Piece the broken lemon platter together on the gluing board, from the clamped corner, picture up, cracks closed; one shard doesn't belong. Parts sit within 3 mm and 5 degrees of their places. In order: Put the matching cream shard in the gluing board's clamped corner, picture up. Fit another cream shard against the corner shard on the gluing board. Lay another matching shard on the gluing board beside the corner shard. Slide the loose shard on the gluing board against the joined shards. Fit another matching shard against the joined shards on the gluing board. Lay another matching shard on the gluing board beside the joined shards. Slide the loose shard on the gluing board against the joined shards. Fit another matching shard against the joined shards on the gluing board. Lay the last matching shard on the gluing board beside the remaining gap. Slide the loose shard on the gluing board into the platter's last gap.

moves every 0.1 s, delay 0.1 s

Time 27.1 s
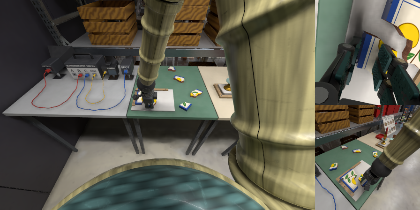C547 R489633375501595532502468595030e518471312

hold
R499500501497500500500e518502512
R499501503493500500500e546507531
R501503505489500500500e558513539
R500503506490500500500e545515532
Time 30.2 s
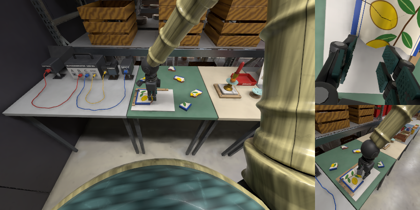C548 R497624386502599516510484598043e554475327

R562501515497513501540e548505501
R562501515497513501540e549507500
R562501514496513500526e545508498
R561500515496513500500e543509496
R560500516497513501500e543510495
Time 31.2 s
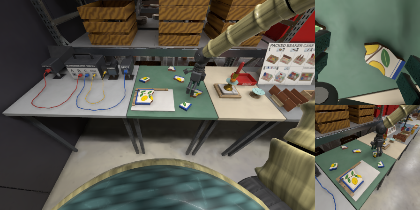C548 R565626403500600501554499584108e606485324

R523510506500502499500
R508505502
R500500500
hold
R500499500500500500500
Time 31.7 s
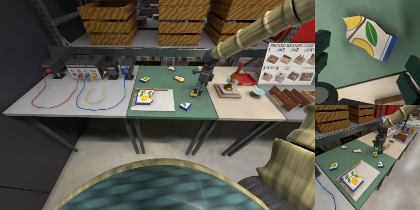C548 R577629406500600500558500582108e612489325

R500507500
R499521500
R499526500
R500518500
R500509499500500500464
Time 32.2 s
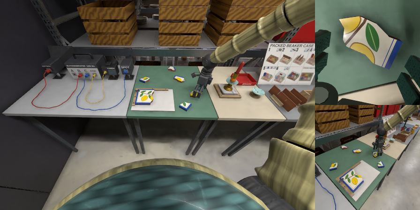C548 R577636406500600500558500582108e610492329

hold
hold
hold
hold
hold
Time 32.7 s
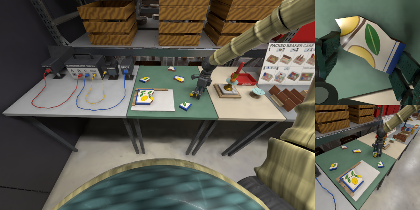C548 R577639406500600500558500582086e610493330

R499493500
R498480500
R487471500500497500500
R469469498500493500500e493487492
R452477498500489500500e483490500
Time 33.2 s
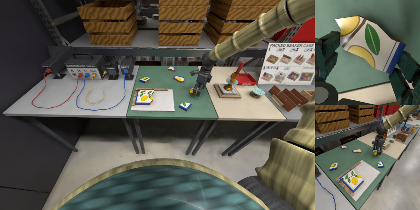C547 R573630406500600500555500583086e609490327

R442489498500486500500e475495510
R438498497500484500500
R438500498500483501500
R437500497500483501500
R437500497500484501500
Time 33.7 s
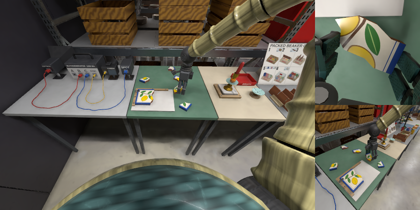C548 R541626404501600500529500596086e595487332

R437500498500484501500e470507516
R439500498500485501500e470509516
R449505498500489501500e471509515
R464511499500494501500e477509513
R480512499500497501500e486508510
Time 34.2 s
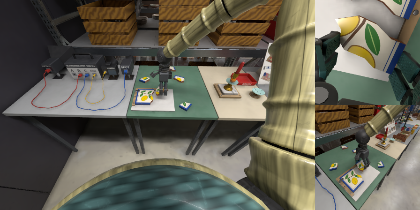C548 R510627403501600500504500600086e577490341

R493506500e495504504
Re501501501
hold
hold
R501501501501500499500
